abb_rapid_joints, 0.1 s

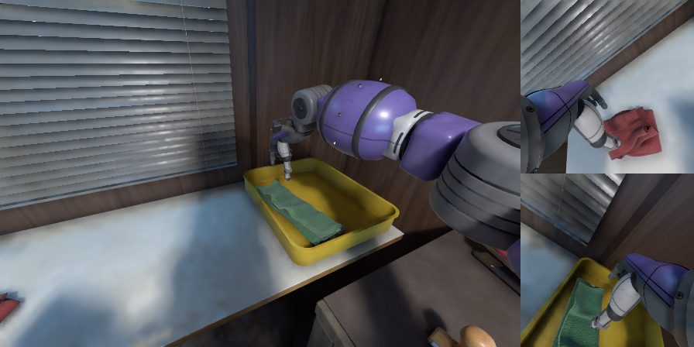R joints 132 3 -94 45 91 -57 12, 706 63 962, 0 0 -100, 85 53 0, 58, tips 15 -3 124, 15 97 126, 7 43 74, -10 41 66. L joints 149 136 -85 128 74 -85 23, 237 545 947, 0 0 -100, -82 -57 0, 42, tips 15 -8 124, 15 -86 125, 6 -44 74, -10 -41 66. Torso joints 324. Base. Head 12 30. Camera 203 18 1229, 85 17 -50, 20 -98 0
T_ROB_R: MoveAbsJ [131.9,2.5,-93.7,44.7,91.4,-57.3,11.8], vmax, fine, tool0;
T_ROB_R: g_MoveTo 58.1;
T_ROB_R: Set_thumb [15.1,-3.3,124.3];
T_ROB_R: Set_index [14.9,96.6,125.8];
T_ROB_R: Set_middle [6.7,43.1,74.5];
T_ROB_R: Set_ring [-9.9,40.7,65.9];
T_ROB_L: MoveAbsJ [148.7,136.1,-85.2,128.4,73.7,-85.0,22.5], vmax, fine, tool0;
T_ROB_L: g_MoveTo 41.7;
T_ROB_L: Set_thumb [14.9,-7.9,124.2];
T_ROB_L: Set_index [15.3,-85.6,125.0];
T_ROB_L: Set_middle [6.4,-43.6,74.0];
T_ROB_L: Set_ring [-10.1,-40.5,66.4];
Set_torso [323.9];
Set_base [0.0,0.0,0.0];
Set_head [11.6,29.9];

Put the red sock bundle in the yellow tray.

T_ROB_R: MoveAbsJ [131.8,2.5,-93.7,44.7,91.4,-57.3,11.8], vmax, fine, tool0;
T_ROB_R: g_MoveTo 58.5;
T_ROB_R: Set_thumb [15.1,-3.0,124.9];
T_ROB_R: Set_index [14.9,96.4,125.8];
T_ROB_R: Set_middle [6.6,43.1,74.0];
T_ROB_R: Set_ring [-9.9,40.7,66.0];
T_ROB_L: MoveAbsJ [148.7,136.9,-86.9,128.7,72.7,-83.6,22.4], vmax, fine, tool0;
T_ROB_L: g_MoveTo 41.6;
T_ROB_L: Set_thumb [15.6,-8.1,124.2];
T_ROB_L: Set_index [15.3,-85.7,125.0];
T_ROB_L: Set_middle [6.4,-43.6,74.1];
T_ROB_L: Set_ring [-10.1,-40.5,66.5];
Set_base [-0.2,0.0,0.0];
